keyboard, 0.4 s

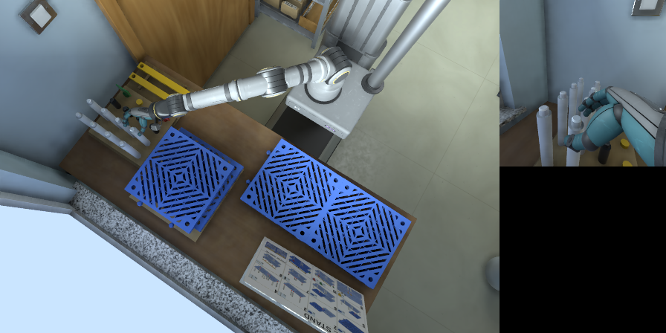R -420 1076 382, -48 73 -48, -81 -17 56, 45, tips 12 11 105, 18 68 105, 4 69 105. Base. Camera 1264, 0 98 22, 100 1 0

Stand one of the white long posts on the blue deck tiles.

> a1 w1
